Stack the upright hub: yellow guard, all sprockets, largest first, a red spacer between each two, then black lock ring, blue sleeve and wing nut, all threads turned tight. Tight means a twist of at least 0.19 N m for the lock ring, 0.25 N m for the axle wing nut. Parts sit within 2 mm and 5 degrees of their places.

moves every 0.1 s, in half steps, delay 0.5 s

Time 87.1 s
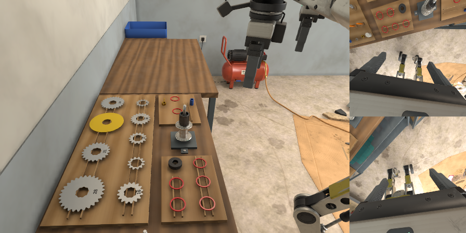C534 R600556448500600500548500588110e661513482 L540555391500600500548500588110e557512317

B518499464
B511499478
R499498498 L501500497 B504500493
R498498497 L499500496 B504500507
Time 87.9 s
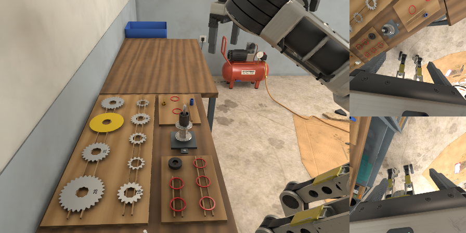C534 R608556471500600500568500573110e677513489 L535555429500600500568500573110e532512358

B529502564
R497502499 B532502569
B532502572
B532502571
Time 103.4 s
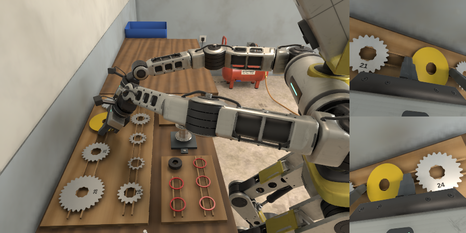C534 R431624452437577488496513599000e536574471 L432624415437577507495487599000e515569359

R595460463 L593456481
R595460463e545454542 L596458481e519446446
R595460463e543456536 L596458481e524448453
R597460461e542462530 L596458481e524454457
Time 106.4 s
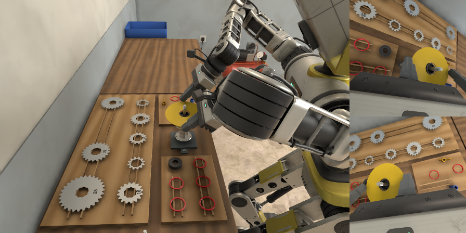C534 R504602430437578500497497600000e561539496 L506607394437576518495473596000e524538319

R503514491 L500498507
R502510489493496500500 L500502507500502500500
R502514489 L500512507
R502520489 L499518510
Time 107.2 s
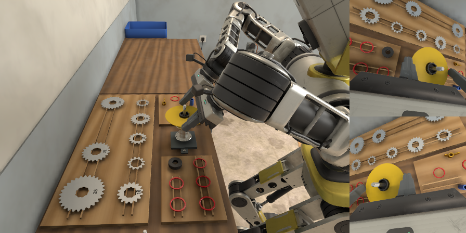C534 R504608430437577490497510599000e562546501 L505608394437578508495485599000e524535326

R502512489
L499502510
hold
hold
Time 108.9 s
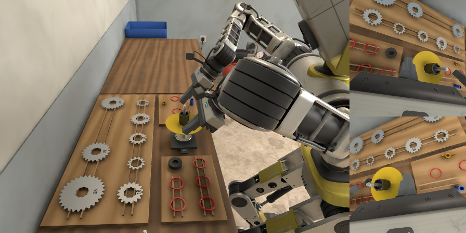C534 R504599434437577489496511599000e568542504 L506599390437577511496483598000e528532318

L500500500
B500500501
B500500509
B500500524
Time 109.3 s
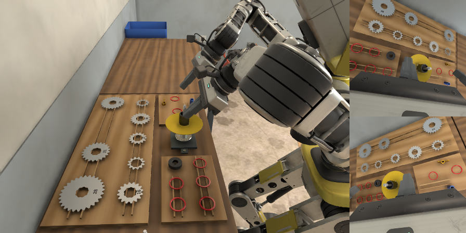C534 R504591434437577489496511599000e571539504 L506592390437577511496483599000e531529316

R501500497 L499500498 B500500541
B500500554
L501500497 B500500562
R499500498 B500500564
B500500562
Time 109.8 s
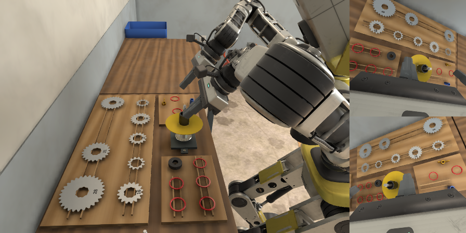C534 R503591432437577487494511599000e567539503 L506592388437577509494483598000e534529313

B500500556
B500500545
B500500529
R499500503 B500500512
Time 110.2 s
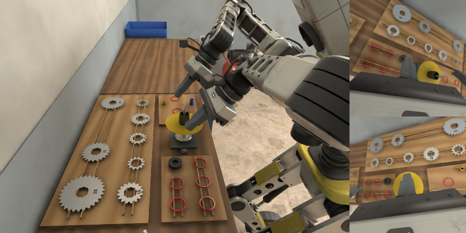C534 R498591413441577477477511597000e547539493 L508592370436577498477483596000e549529300

R501500504 L499500503
hold
hold
hold
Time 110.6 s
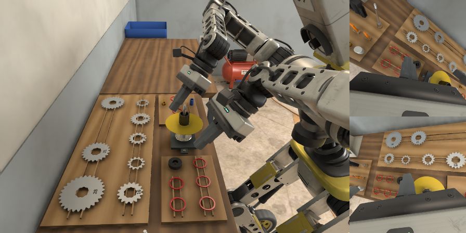C534 R496591394445577468461511592000e534539483 L513592354437577488462483591000e563529293

R481500493500504500500 L476500492500504500500
R461500485500508500500 L449500486500508500500
R440502475500512500500 L442502481500508500500
R425500471499516498500 L446500484498510501500
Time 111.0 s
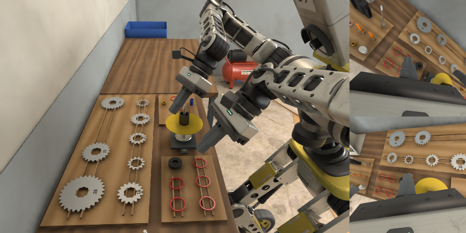C534 R496591394445577467461511591000e534539483 L513591354438577488461483591000e563529293

R419500470499518498500e473496441 L447498485498510501500
R418504468498518501500e473498439 L447500485500508500500
R420514467498518501500e470510438 L447500485500508500500
R421526469498518501500e471518435 L447500485500510500500
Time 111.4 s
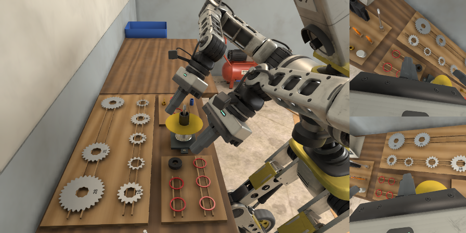C534 R490591392444577470465511593000e530539478 L506592352437577490465483592000e562533290

R424540469498514501500 L446500484500510500500
R427550470498510501500 L443502483498508501500e489512502
R431560472498510501500 L425512481498512501500e483518504
R433566472498508501500 L407524476500516500500e472532509
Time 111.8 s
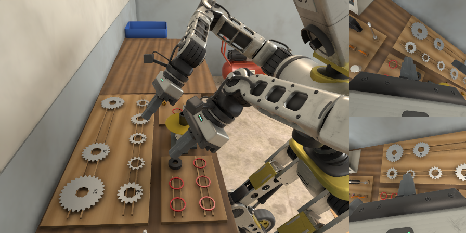C534 R472592385441577477478512597000e524540464 L494592348437577494471484594000e561536288

R435568471498508501500 L405540473500514500500e466540513
R439564474498508501500 L412550477498510501500e462542518
R452550479498506501500 L419558480499508503500e461546521
R466536485498504501500 L422564480499508503500e462552526
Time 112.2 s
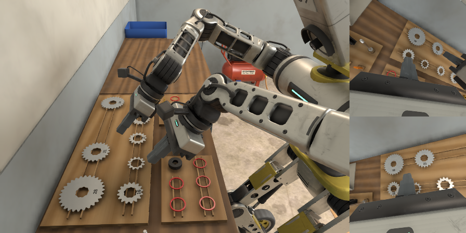C534 R456601378439577483488513598000e518548451 L481592345436577498478485596000e558540289

R483520492500502500500 L425568481498510501500e462556530
L428564483498508501500
L443550487498506501500
R498500501 L460536491500506500500
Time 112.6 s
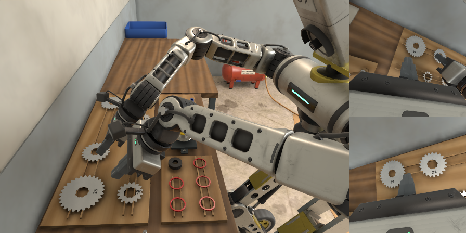C534 R441617371438577486495514599000e515559438 L458603338437577504488485598000e550549293

L479518495
L494506499501500502500
hold
hold
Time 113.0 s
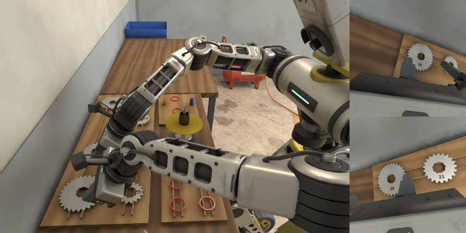C534 R439619370438577486496514599000e514561435 L443617334437577507494487599000e542561300

hold
hold
hold
hold
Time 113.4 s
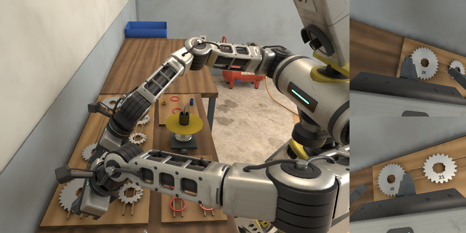C534 R439619370438577486496514599000e514562435 L440619334437577508496486599000e541564301

R486518500500502500500 L484518501
R471538500 L471538503
R474550498 L475548502
R486542497 L487542502
R497524495 L494524506
R499508491 L497508509
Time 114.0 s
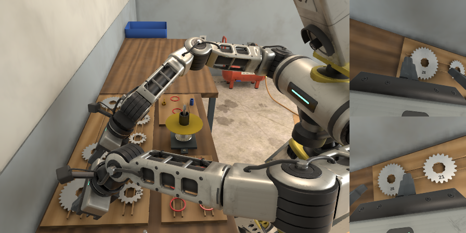C534 R437622370438577487496514599000e514563434 L438622334437577508496486599000e540566303

R499500488 L498500511
R501500487 L499500510
L501500509
R502496492 L501496509
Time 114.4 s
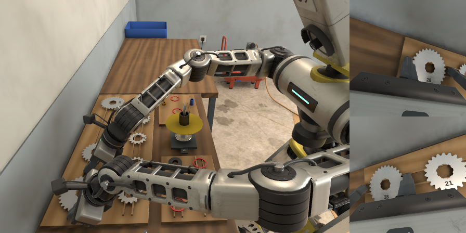C534 R434629369438577487496514599000e515570430 L435629335437577508496486599000e537572308

R502478492 L500480507
R504456492 L501456509e502468499
R514432500e498450523 L513432515e508452490
R527420508e501438540 L528420524502500499500
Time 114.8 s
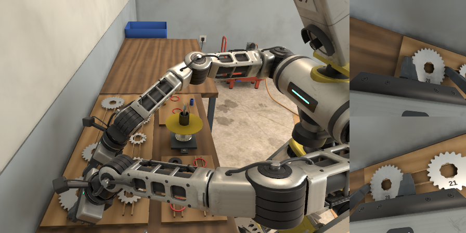C534 R433629369437577488497513599000e515571427 L435629336437577507495486599000e537572309

R547428519498494501500e502434564 L549428534502498499500
R565444529497492499500 L568444544502496499500
R574454535497492499500 L578454551503494501500
R577460535497492499500 L582458554503494501500
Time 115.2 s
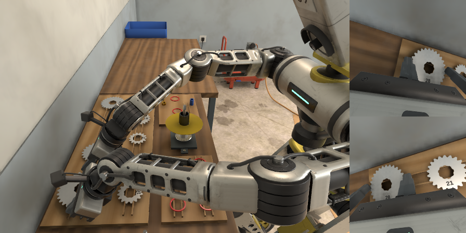C534 R434621369437577488497513599000e515565430 L436621336437577507495487599000e538566307

R578462537499492498500e520456573 L582462554502496499500e525448491
R578460537499492498500e527458569 L582462554502496499500e523448494
R579462536497492499500e528466568 L583462552503496501500e522454497
R579462536497492499500e530474566 L583462552503496501500
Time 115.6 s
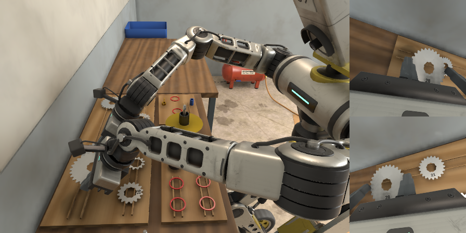C534 R449607377438577485493513599000e516552446 L452607345436577504490487599000e543554301

R578462534497492499500e533476564 L582462554502496499500
R579464536499492498500e536480560 L583464555502496499500
R581472538499492498500e537486562 L586472556503496501500
R582482536497490499500e540492563 L588482556503494501500
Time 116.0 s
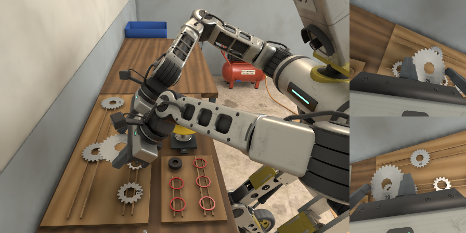C534 R465599387438577482488513598000e521543462 L469599355436577501486487598000e548543299

R582494536497490499500 L587492557503494501500
R579502536497490499500 L583500555503494501500
R567504528496490498500 L570504547504496499500
R550504517 L552504538504498499500
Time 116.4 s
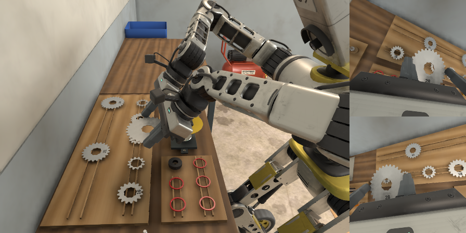C534 R480593396439577480484513598000e529539476 L485593363436577498482488597000e552534302

R527502504499494498500 L527502523
R511500495
R504498492497498499500 L499498510503502501500
hold
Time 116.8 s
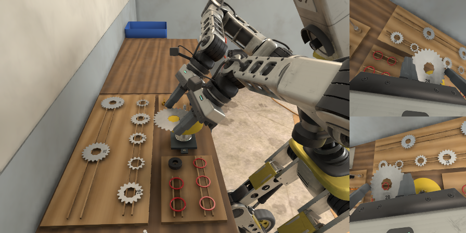C534 R496593405440577476479513597000e537541489 L503592373436577494476488596000e552529309

hold
hold
B500500498
B500500487
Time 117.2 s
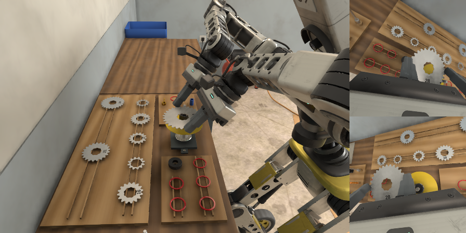C534 R499593406441577476477513597000e539542491 L506593375437577493475488596000e552528311

B500500470
R504500495 B500500455
B500500447
B500500448
R504498492 L501498509 B500500457
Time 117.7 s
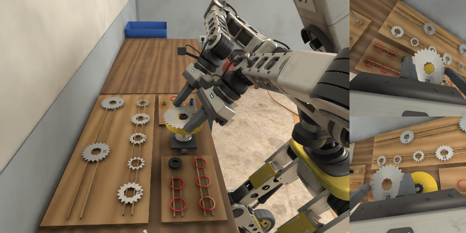C534 R499593408441577477479513597000e540542492 L506593376437577494476488596000e551528312

B500500473
hold
R499498488
hold
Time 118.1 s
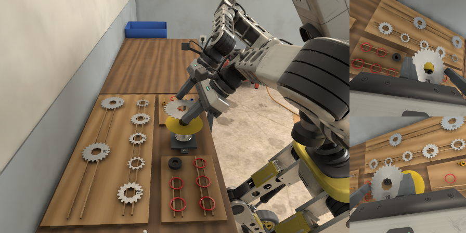C534 R502593423438577485492513599000e556542501 L505593390437577503489488599000e540528322

hold
L501496509
R503498491
hold
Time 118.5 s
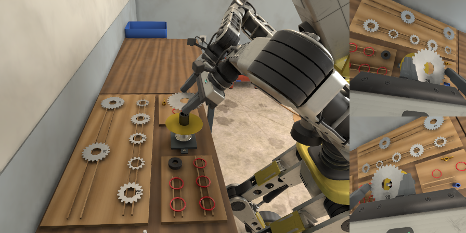C534 R504593430437577489499513599000e561542504 L505593397437577507496488599000e536528325

hold
L501498509
hold
hold
hold
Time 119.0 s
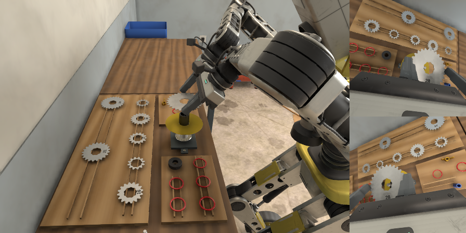C534 R504593430437577489499513599000e561542504 L505593397437577507496488599000e536528325

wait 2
R503516486502494503500 L503522505508500502500
R502534482508492504500 L506546501514498503500
R501538480511494502500 L503552501517498503500
R502534484510498501500 L502546506518500502500
R503520486507498500500 L503530508516502502500
R503510491504496499500 L502514511510504501500
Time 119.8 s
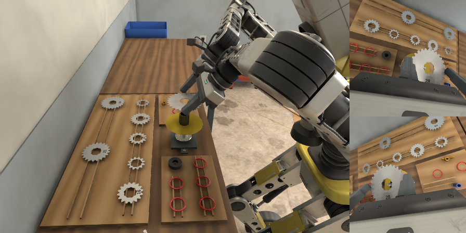C534 R504596429436577490497510599000e560542503 L506597396436577508495485599000e536529325

R503504493 L502504513507504500500
R502502496 L500500514
R502506496491498501500 L500494514498502501500
R503512493484498501500 L502492513490502499500e505484526
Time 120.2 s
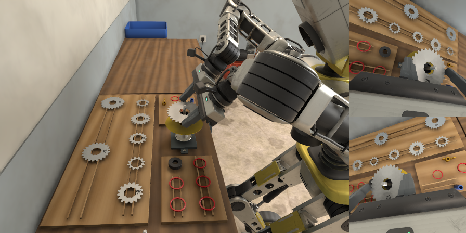C534 R504602428436577497496501600000e554541498 L506606395435575514493477597000e532535323

R504514492480498499500 L502492511487504499500e506482527
R504514492482498498500 L502494511490504499500
R503512491 L502498511496502501500
R505512489494496499500 L501504509
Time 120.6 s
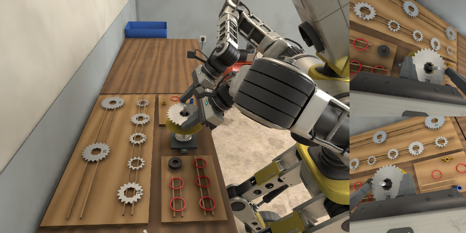C534 R504603428436576495496503600000e555542499 L506606396435575512493479598000e532535324

R505516489 L501514509
R504522488 L502522511
R503526491 L502524511
R503524491e492506496 L502522511
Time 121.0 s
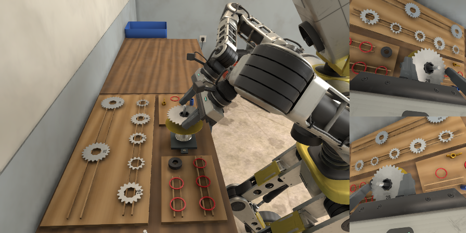C534 R504606428436576489496512599000e556547503 L506606396436577505493488599000e532532328

R505514489 L502512511
hold
hold
R503500498 L502498503
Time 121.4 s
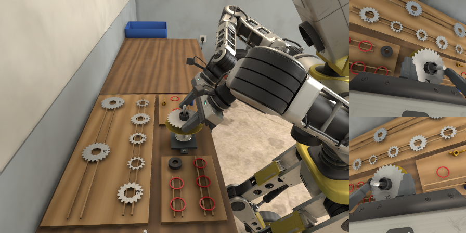C534 R504611428436576488496512599000e555549503 L506611396436577505493487599000e531535330

R503500505 L503498493
R503496515 L502496484
R502490521 L501492480
R499476520 L501478480
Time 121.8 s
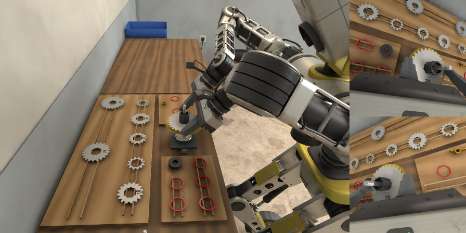C534 R504612428436576488496512599000e554549502 L506612396436576505493487599000e530536330

R496458519500500500540 L502462482500502500540e522476471
R481440529500500500540 L504454478497506499540e528472462
R462434540502500499540 L508456476495510496540e528478455
R435454543503500498540 L509476482493518493515e520490458
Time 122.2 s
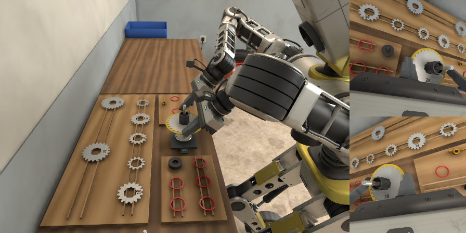C534 R504611431436576487495513599000e558551506 L506611393436576507494486599000e531536326

R414480544506500498540 L506496491489528491500
R403498546506500498530 L505506497488530489500
R400502545506500498500e469496480 L506508498488530489500
R402508544506500498500e463496474 L506508498488530489500
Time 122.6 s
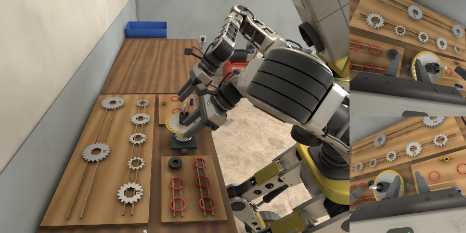C534 R500599438437576487495513599052e566548510 L507602388437577509499488599053e536531317

R402516541506500498500e458504473 L508510497488530489500
R405530542504500499500e454512471 L508512497488532489500
R409540540504500499500 L507512496486532490500
R412550537504500499500 L509514496488530489500
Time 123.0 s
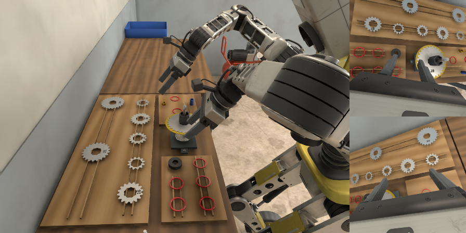C534 R480597448438578490495509599109e562548507 L509602387446583515520496598055e538532311

R415556535504500499500 L509514496488530489500
R419560533 L509516496488532489500
R422558531503500501500 L509518496488532489500
R439546527 L509516496486530490500e494508502
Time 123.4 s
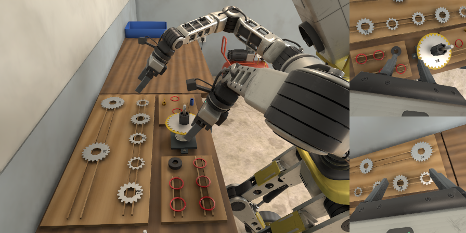C534 R456604458440580493494505600109e552550500 L511605386459589518545503589055e538534307

R456532517503500501500 L508516494486530490500e493506504
R478516507 L511516495488530489500e492510503
R493506500 L510516493488530489500e491512504
L510516493488532489500e490512507
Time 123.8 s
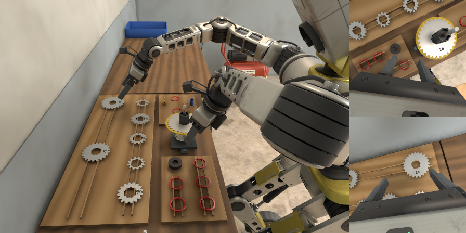C534 R440615465440580494494503600109e540560491 L513608385470593518564505577055e536538306

L508516494488532489500
L508516494486530490500
L510516493486530490500
L510516493489530491500
